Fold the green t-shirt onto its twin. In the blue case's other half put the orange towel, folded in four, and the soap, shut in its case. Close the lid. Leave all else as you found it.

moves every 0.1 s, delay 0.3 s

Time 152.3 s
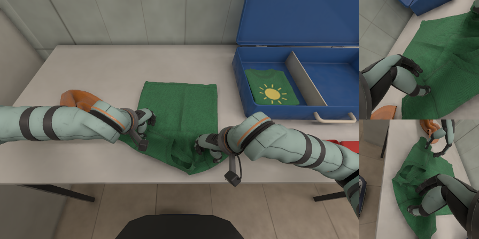C557 R515614292512599490424516563036t512515604i518564605m503564606e597593271 L469614314500600500463500407036t513485604i518436605m503437605e386565281 E500544

R500506498 L500506499
L500502499
hold
hold
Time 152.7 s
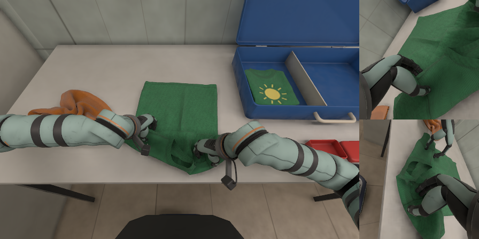C557 R515620291512599490424516563036t512515604i518563605m503563605e597596267 L469620314500600500463500407036t513485604i518436605m503437605e387568280 E500544

Rt500501500m501500500 Lt500499500m500501500
Rt500504500i500498500m500499500 Lt500498500
Rt501512498i500493499m500496499 Lt501491499i500505500m500503499
Rt502519496i500488498m500494499 Lt501484496i500510498m500506498
Rt502518495i500488497m500493498 Lt501481495i500513498m500507498
Rt501514496i499490498m500493499 Lt501483495i500511497m501507498
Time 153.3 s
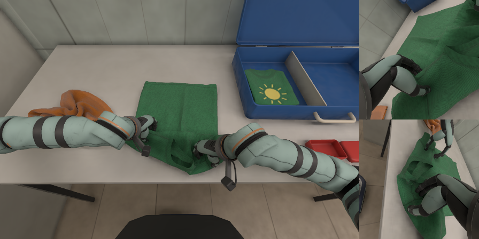C557 R515620291512599490424515563033t513517604i518562605m503563605e597596267 L469620314500600500463500407034t513484604i518436605m503437605e387569280 E500544

Rt500508498i499494499m500494499 Li500508498m501506499
Rt500505499i500495499m500495499 Lt501493499i500506499m500505500
Rt500504499i500495499m500495499 Lt501495499m500504500
Rt500505499i500495499m500496500 Lt501494498i499506499m500504500
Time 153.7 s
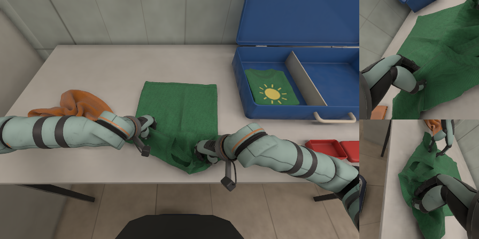C557 R515620291512599490424516563004t514536600i517549603m503555603e597596267 L469620314500600500463500407006t514465600i518449603m504445603e387569280 E500544

Rt500505499i500495499m500496500 Lt501492497i499507498m500505499
Rt500506499i500495499m500497500 Li499508498
Rt501506498i500493498m500497500 Lt501491497m500505499
Rt501507498m500497500 Lt501490496i500508497
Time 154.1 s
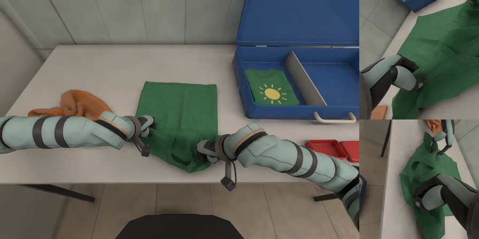C557 R515620291512599490424516563000t514539600i517546603m503549603e597596267 L469620314500600500463500407002t514464601i517450603m504448604e387569280 E500544

Rt501507497i499491497m500497499 Lt501489496i500509497m500505499
Rt501508497m500497499
Lm500505498
Ri500491497 Lt501488496i500510497m500505498
Rt502508497i500490496m501498500 Lt501488495
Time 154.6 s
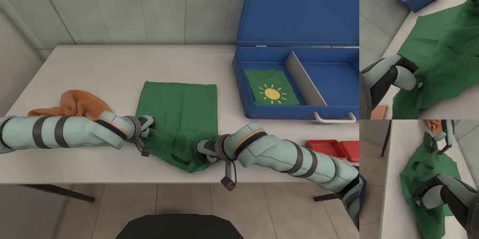C557 R515620291512599490424516563000t513541600i518546604m503545603e597596267 L469620314500600500463500407001t514464602i517450605m503450604e387569280 E500544

Rm501497500 Lm501506498
Rt500495504i500499501m500499502 Lt501487495i500511496
Rm500499502
R500498500t500497503i500497501m499498501 L500498499
R500495500t500501501i500495499m500496500 L499495499i499512495m500507497
R501493500t500504500i500494499m500495500 L499494499
Rt500505500i499494499m500495500 Lt501486494
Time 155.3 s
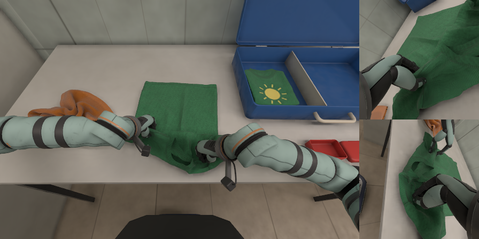C557 R515620291512599490424516563000t513537604i518546606m504544605e597596267 L469620314500600500463500407001t514464602i518451605m504450605e387568280 E500544

hold
Rt501507498i499495498m500497498
R500498499t501511496i499493497m501496497
R500495499502498502500t501503499i500502500m500504500
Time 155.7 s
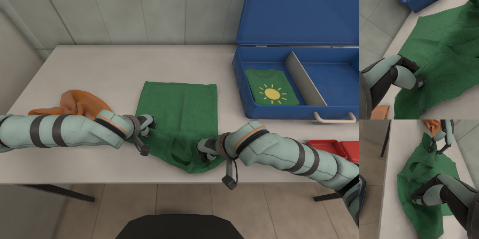C557 R516619291512599490424516563000t512536605i518543606m503541606e597595268 L469619314500600500463500407001t514464603i519451605m504451605e386568280 E500544

R500491500503495504500t501487500i500515501m499519502
R500490500503494505500t501478499i501525501m499525500
R500491499504493505500t501480499i501521500m500517500
R501492499504493505500t500485499i500514499m501512499
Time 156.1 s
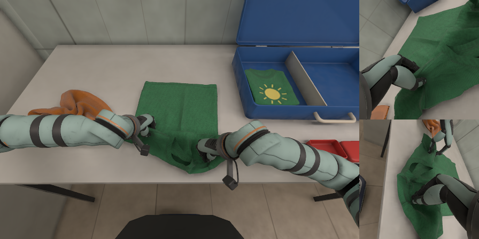C557 R515617292509599493421512561000t512534605i518544606m503545606e598595267 L469619314500600500463500407001t514464603i519451605m504451605e386568280 E500544

R501493499503494505500m501505499
R500494498503494504500
R500494499503494504500
R501496499502495504500
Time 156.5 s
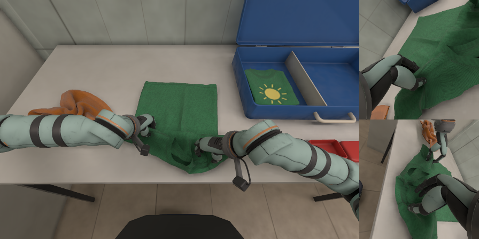C557 R515614292503600498416504554036t513515605i519564606m503563606e601595264 L469619314500600500463500407001t514464603i519451605m504451605e386568280 E500544

R501497499501497502500
hold
hold
R500499499500500501500
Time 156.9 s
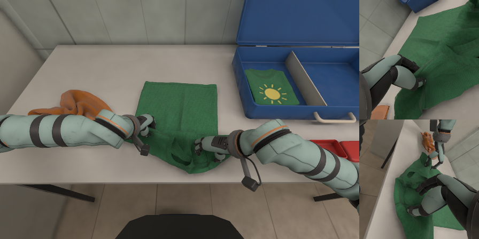C557 R515612292497600502412497547040t512513605i518565606m503566605e603595261 L469619314500600500463500407001t514464603i519451605m504451605e386568280 E500544

hold
R500499499
R500502498
R500507497
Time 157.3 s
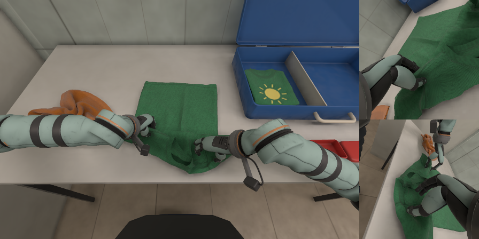C557 R516612292497600502411496546040t512513605i518565606m503566605e603595260 L469619314500600500463500407001t514464603i519451605m504451605e386568280 E500544

R500510497
R501511496
R501511496
R500511496e497509490
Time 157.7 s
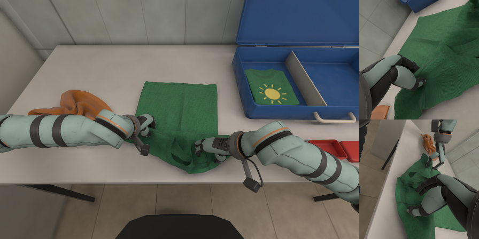C557 R516615291496600502411496546040t512513605i518565606m503566605e603597258 L469619314500600500463500407001t514464603i519451605m504451605e386568280 E500544

R500508497e497507492
R500505498e499504495
Re499501498
hold
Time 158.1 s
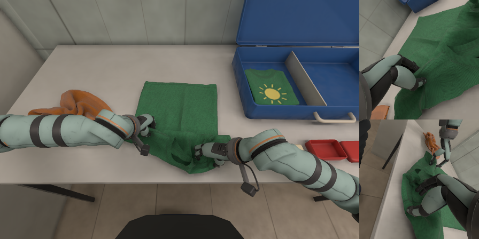C557 R516620290496600502411496546040t512513605i518565606m503566605e603600253 L469619314500600500463500407001t514464603i519451605m504451605e386568280 E500544

Rt501500500
hold
Rt501503500i500497500m500497500
Rt501505500m500499500
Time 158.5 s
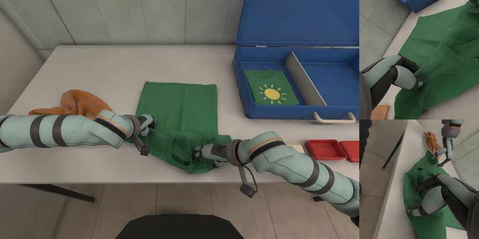C557 R516621290497600501411497546040t512513604i518565606m503566605e603600254 L469619314500600500463500407001t514464603i519451605m504451605e386568281 E500544

Rt502513498i499492498m500496499
Rt502520496i499488498m500494499
Rt502520495i499488497m500493498
R500500499t501514496i500490498m500494499
Rt500506499m500495500
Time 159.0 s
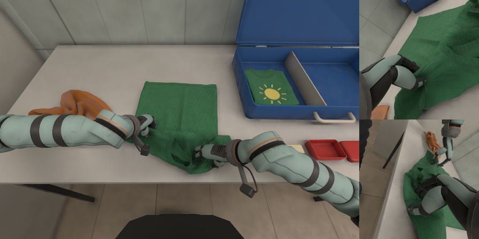C557 R516621290497600501411497546025t513523603i517558604m504562604e603600254 L469619314500600500463500407001t514464603i519451605m504451605e386568281 E500544

Rt500499502i500499501m500498501
Rt499495503i500502501
Ri500501501m500499501
hold
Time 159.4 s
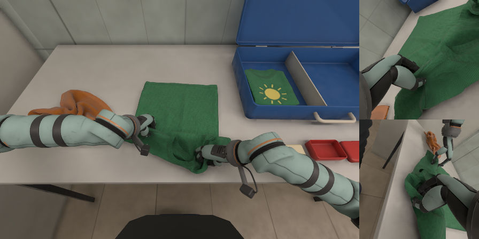C557 R516621290496600502411496546008t514532602i517551604m503556604e603600253 L469619314500600500463500407001t514464603i519451605m504451605e386568280 E500544

Rt500502500i500498500m500497500
Rt500504499i500496500m500496500
Rt501510497i500493498m500495499
Rt501513495i500491497m500494498
Rt501512495i500491497m500495498
Rt501512495m500495499
Ri499491497
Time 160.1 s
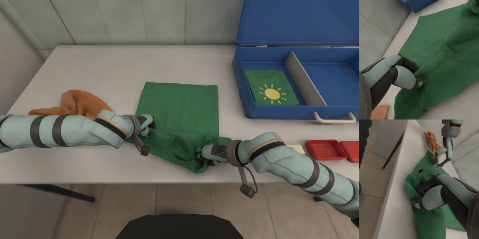C557 R516621290496600502411496546003t513534602i518548604m503552604e603600253 L469619314500600500463500407001t514464603i519451605m504451605e386568280 E500544

Rt501512495
Rt501513495i499490497m500496499
hold
Rm500495498
Rt501515494i499489496
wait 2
R501497500m501495498 L499496499
R501493502 L499493499
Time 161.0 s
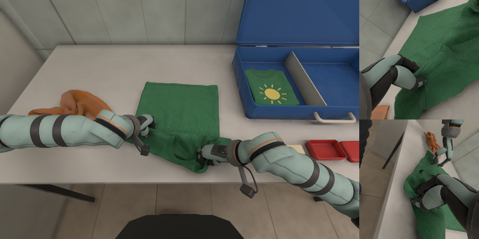C557 R516621290496600502411496546001t513534603i517547605m503549604e603600253 L469619314500600500463500407001t514464603i519451605m504451605e386568281 E500544

R501490503 L499490500
R501487504i500488495 L498488500
R502485505m500495498 L498487499
R502483506 L498486499
R501482507 L497484500
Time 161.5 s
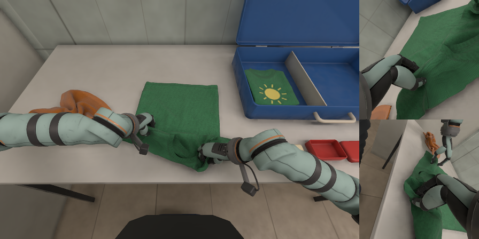C557 R516618291496600502411496546001t513534603i517547605m504548604e604598256 L468616314500600500463500407001t514464603i519451605m504451605e385565280 E500544

R501482508 L497484501
R502482509 L498483501
R502481510501502500500e499491512 L498482502501500500500
R502480512502504500500t501516493 L498481504502500499500
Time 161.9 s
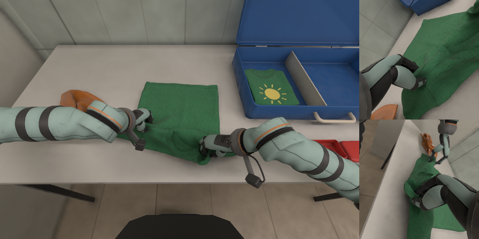C557 R517611294496600502411496546001t514534603i518547605m503548604e605592262 L467610315500600500464500407001t514464603i519451605m504451605e384561281 E500544

R502479514502505501500 L498480505502500499500
R502477516502506502500 L497478507503500499500
R503476518503507501500 L497476508504500499500
R503475520504508501500 L497476509504500498500
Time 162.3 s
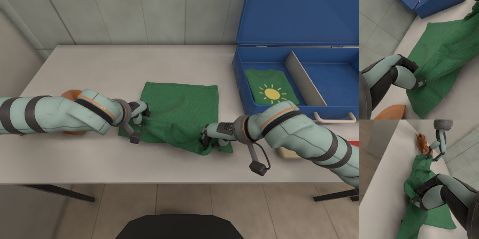C557 R518603300496600503413495549001t514534603i518547605m503548604e605587268 L466602316501600502464502407001t514464603i519451605m504451605e383555281 E500544

R503474521504509502500 L497475511504500498500
R502474522504509502500e495490512 L497475512505500498500
R502474522505509502500e494491512 L497474513505500498500
R502473523505509503500e495489512 L498474513505500498500
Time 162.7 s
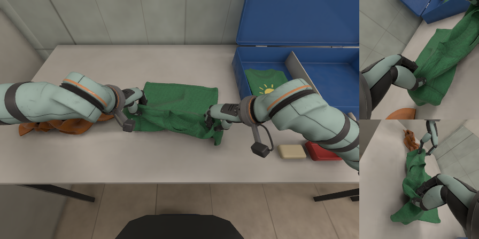C557 R519593309495600508420491559001t513534603i518547605m503548604e604580273 L465592321503600508464508407001t514464603i519450605m504451605e381550280 E500544

R502473523505509503500e495489512 L498474513506500498500
R502474523505508502500e494489512 L498474514506500499500
R502475522505507502500e493490512 L498475514505500499500
R502475521504507502500e493491511 L498476514505500498500
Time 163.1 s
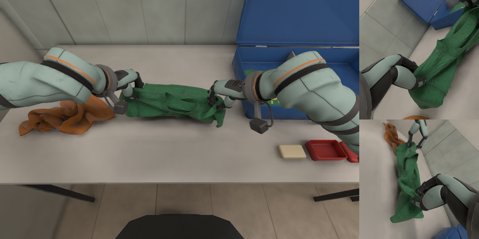C557 R520581320492599515429484568001t513534603i518547605m503548604e602575279 L464581327506599515464516408001t514464603i519450605m504451605e380545279 E500544

R501475521504506503500 L499476514505500498500
R501475522505504503500 L499475515506500499500
R501476522505504502500 L499476516506500499500
R501474523506504502500 L499475518506500499500
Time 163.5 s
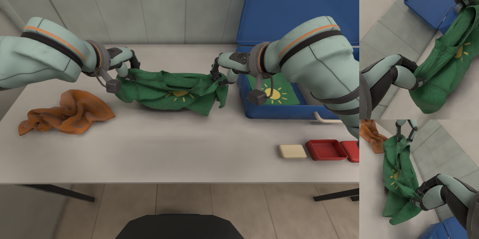C557 R520570330491597522438477575001t513534603i518547605m503548604e599570284 L463570334508597523464524410001t515464603i519450605m504451605e381542279 E500544

R501473525506504503500 L499474520506500499500
R500473526506504503500 L500473522507500498500
R501472527507504503500 L500471524508501498500
R501472528508503503500 L499471525508501499500
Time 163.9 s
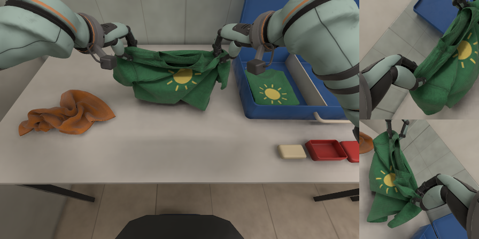C557 R521560341489595530443469576001t513534603i518547605m503549605e595565288 L463560343510595531465532412001t515464603i519450605m504451605e383540280 E500544

R500471528508503503500 L499472526508500499500
R501471528507504503500e482494511 L499472527508500499500
R501472528507503503500 L499472527508501499500
R500473528508503503500 L499472526508501499500
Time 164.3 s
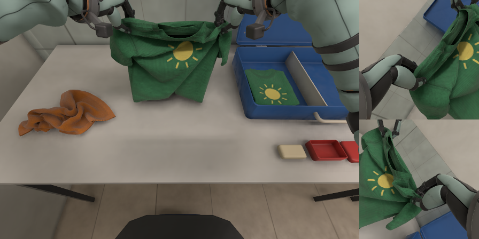C557 R521548355487591540448459576001t513534603i518547605m503549605e590561293 L462548354512591541465542417000t515464602i519450605m504451605e386538284 E500544

R501473527508503503500 L499473526508500499500
R501474525508503503500 L500474526508500499500
R501475524507503503500 L500476524507500499500
R500477523507503503500 L500477523507500499500
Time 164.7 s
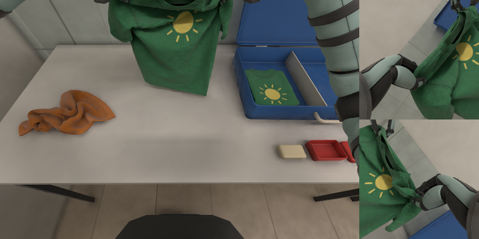C557 R521534370484585550455449573001t513534603i518547605m503549605e582557297 L462534369514585551464553423000t515464602i519450605m504451605e392537288 E500544

R500479521507502503500 L500478521507501499500
R500481518506502502500 L500481519506501499500
R501483516505502502500 L500483516505500499500
R501486513504502502500 L499486513504500499500
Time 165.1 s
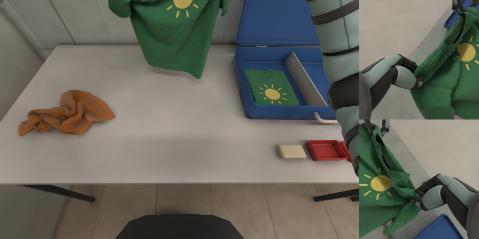C557 R521526380483580558459441570001t513534603i518547605m503549605e576552300 L462526379515580558465559428000t515464602i519450605m504451605e398535292 E500544

R501488510503501501500 L500488510504500500500i498513495
R500491506503501501500 L500491507503500500500
R500494503 L500494504
L500496500501500500500
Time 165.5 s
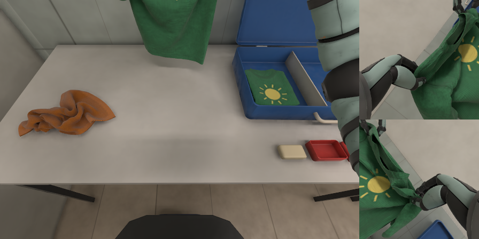C557 R521519387482576563463436567001t513534603i518547605m503549605e572548301 L462519387517576563465564432000t515464602i519450605m504451605e403534294 E500544

hold
L500498498
hold
hold
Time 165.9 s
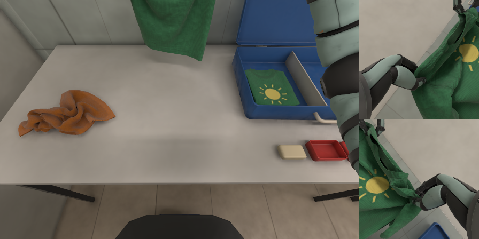C557 R521518389482574564464434566001t513534603i518547605m503549605e572547301 L462517389516574565465566433000t514463602i518450605m504451605e404533294 E500544

hold
hold
hold
hold
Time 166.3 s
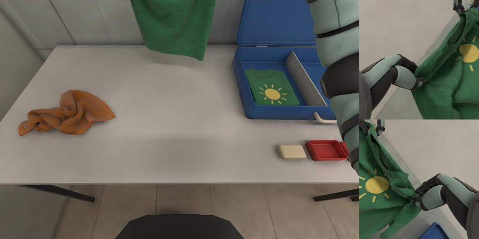C557 R521518389482574564464434566001t513534603i518547605m503549605e572547301 L462517389516574565465566433000t514463602i518450605m504451605e404533294 E500544

hold
hold
hold
hold
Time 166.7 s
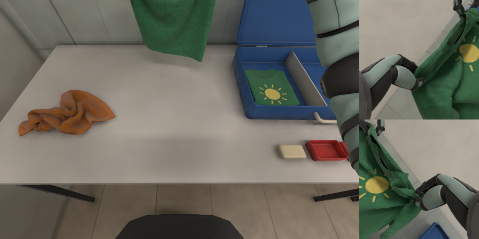C557 R521518389482574564464434566001t513534603i518547605m503549605e572547301 L462517389516574565465566433000t514463602i518450605m504451605e404533294 E500544

hold
hold
hold
hold
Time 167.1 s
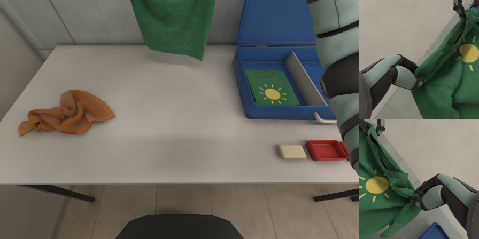C557 R521518389482574564464434566001t513534603i518547605m503549605e572547301 L462517389516574565465566433000t514463602i518450605m504451605e404533294 E500544

hold
hold
hold
hold
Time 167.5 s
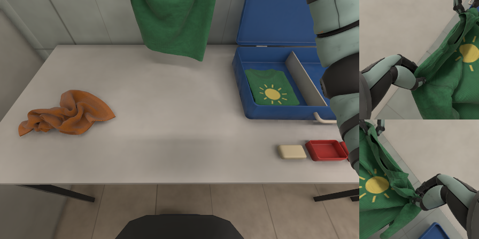C557 R521518389482574564464434566001t513534603i518547605m503549605e572547301 L462517389516574565465566433000t514463602i518450605m504451605e404533294 E500544

hold
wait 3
R501501499 L501507498
R502504499499500500500 L501515498499500500500
R502508499 L501521499
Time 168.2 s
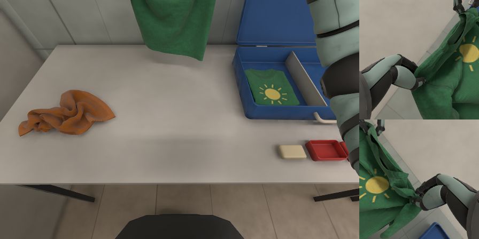C557 R521518389482574564464434566001t513534603i518547605m503549605e572547301 L462517389516574565465566433000t514463602i518450605m504451605e404533294 E500544

R502510498498500499500 L502525499498500501500e498510500
R502511498497500499500 L502529499497500501500
R502512498 L502529498
R502514499498500499500 L502528498498500501500
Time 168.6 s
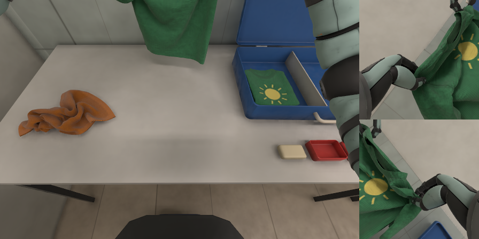C557 R521521389482575563463435567001t513534603i518547605m503549605e573549301 L462526389516575564465565432000t514463602i517450605m504451605e402538294 E500544

R501514499497500499500 L501525498497500501500
R501514497497500499500 L500523497496500500500
R500515494497500499500 L500521496497500500500
R500516490497500499500 L501519493497500501500
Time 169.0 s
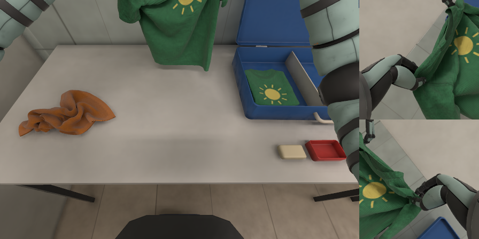C557 R522527389483578560462438569001t513534603i518547605m503549605e574552300 L463539389515578561464562430000t514463602i517450605m504451605e401544294 E500544

R501518487497499499500 L500518489496500501500
R501519484497499499500 L500519486496500500500
R501520482496499499500 L501518484496500500500
R500521479496498499500 L500518483496499500500
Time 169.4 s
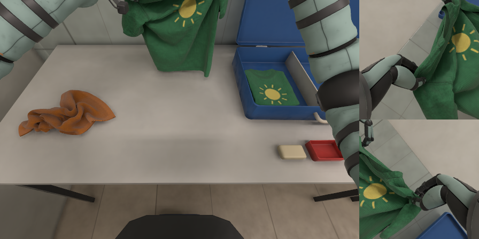C557 R522536387484581557461442572001t513534603i518547605m503549605e576558299 L463549387515581557464558427000t514464602i517450605m504452605e399548293 E500544

R500521477496498499500 L499517481496499500500
R501522475496498498500 L500517479495500500500
R501523474495498498500 L501516478495500500500e491502494
R500524472495498499500 L500516477495499501500e492502494
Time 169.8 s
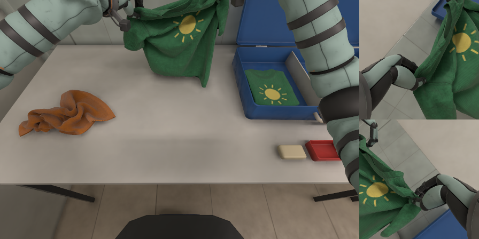C557 R522547377484584551458447574001t513534603i518547605m503549605e581565295 L463559379514585551465553423000t514464602i517450605m504452605e395552290 E500544

R500524472495498499500 L500517477495499501500
R501523472495498498500 L501515477495500500500
R500524471496497498500 L501516477495500500500
R500523472496497498500 L500516477495499500500
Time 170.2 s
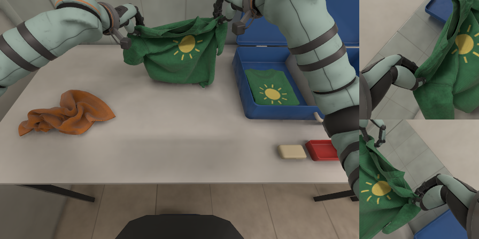C557 R522558365485588545455453576001t513534603i518547605m503549605e587572290 L463567369513588545465547419000t514464602i517450605m504452605e390554287 E500544

R500522474495498498500 L500516477495499500500
R500521475495498498500 L500516479496500501500
R500521476496497498500 L500516480496500501500
R500520477496497498500 L500516480496499501500
